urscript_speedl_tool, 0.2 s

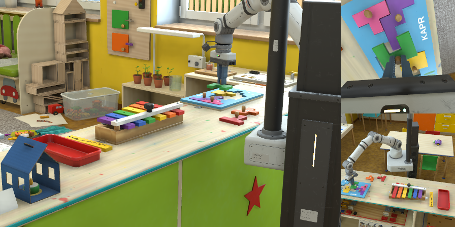R 219 479 2294, 0 100 -2, -58 1 81, 13. Base. Camera 562, 0 26 97, 100 -2 0

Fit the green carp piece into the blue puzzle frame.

speedl(in_tool([-0.044, 0.007, 0.080, -0.03, 0.00, 0.30]), a=5)
rq_move(255)
set_base([0.000, 0.000, 0.00])
